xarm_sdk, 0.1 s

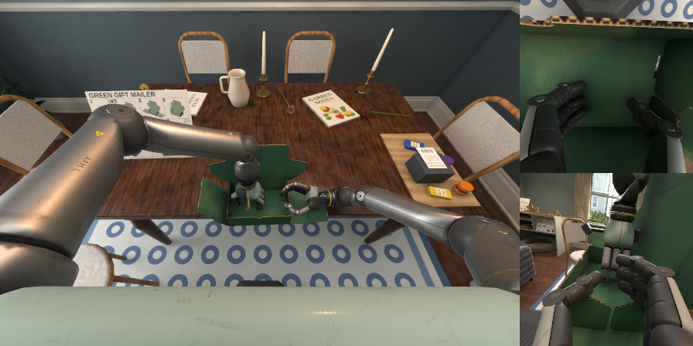R 459 -92 848, -4 100 0, 97 4 23, 20, tips 0 -15 140, 23 22 145, 0 22 145, -23 24 145. L 480 45 781, 0 3 -100, 1 100 3, 61, tips 0 40 145, 23 -38 146, 0 -39 146, -23 -38 146. Base. Head 0 55. Camera 123 -1 1498, 57 0 -82, 0 -100 0
right.set_servo_cartesian([459.0, -91.7, 847.6, 90.2, -76.9, -177.9])
right.set_gripper_position(132)
right.move_thumb(0.0, -15.1, 140.1)
right.move_index(23.0, 22.2, 144.8)
right.move_middle(0.0, 22.1, 145.0)
right.move_ring(-23.0, 24.4, 145.1)
left.set_servo_cartesian([479.8, 45.0, 781.5, 178.5, 0.1, 179.4])
left.set_gripper_position(409)
left.move_thumb(0.0, 39.8, 145.1)
left.move_index(23.0, -38.2, 146.5)
left.move_middle(0.0, -38.6, 146.5)
left.move_ring(-23.0, -37.6, 146.4)
base.move(0.0, 0.0, 0.0)
head.move(0.0, 55.0)

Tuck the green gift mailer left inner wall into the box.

right.set_servo_cartesian([460.4, -92.1, 842.7, 89.2, -76.8, -176.9])
right.set_gripper_position(256)
right.move_thumb(0.0, -27.8, 143.7)
right.move_index(23.0, 29.2, 145.8)
right.move_middle(0.0, 29.2, 146.0)
right.move_ring(-23.0, 28.9, 146.1)
left.set_servo_cartesian([478.7, 45.8, 770.6, 176.7, 0.4, 179.7])
left.set_gripper_position(452)
left.move_thumb(0.0, 40.5, 145.1)
left.move_index(23.0, -48.7, 147.9)
left.move_middle(0.0, -45.0, 147.4)
left.move_ring(-23.0, -36.0, 146.5)
base.move(0.0, -0.1, 0.0)
head.move(0.1, 55.0)
